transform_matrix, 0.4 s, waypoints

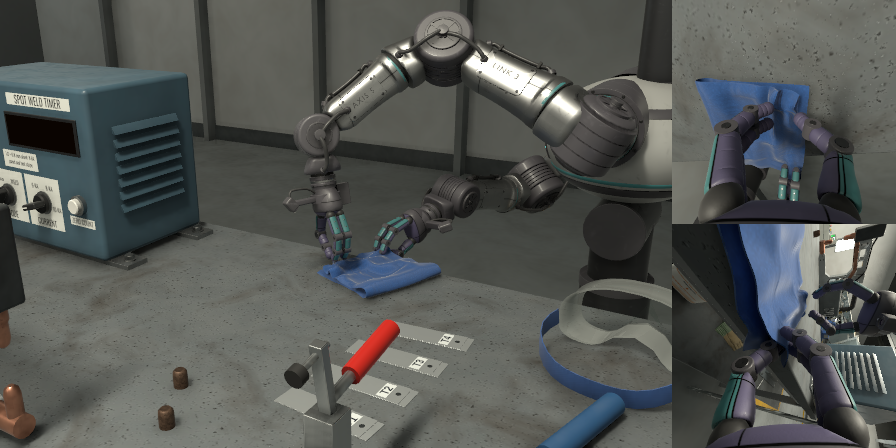R 302 238 873, 30 90 -31, 18 27 95, 0, tips 0 -4 97, 8 2 98, -8 5 98. L 332 330 893, -22 10 -97, 87 -42 -25, 16, tips 0 14 96, 8 -14 97, -8 -13 97. Camera -191 1132 1272, 51 -79 -33, -84 -54 -2
right matrix: -0.939 0.175 0.296 0.302 0.335 0.269 0.903 0.238 0.079 0.947 -0.311 0.873; gripper: 0.000; thumb: 0.000 -0.004 0.097; index: 0.008 0.002 0.098; middle: -0.008 0.005 0.098
left matrix: 0.436 0.872 -0.224 0.332 0.900 -0.423 0.104 0.330 -0.004 -0.247 -0.969 0.893; gripper: 0.016; thumb: 0.000 0.014 0.096; index: 0.008 -0.014 0.097; middle: -0.008 -0.013 0.097

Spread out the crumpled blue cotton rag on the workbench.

right thumb: 0.000 0.013 0.088; index: 0.008 -0.013 0.090; middle: -0.008 -0.008 0.091
left matrix: 0.408 0.911 -0.051 0.316 0.913 -0.408 0.017 0.298 -0.006 -0.054 -0.999 0.911
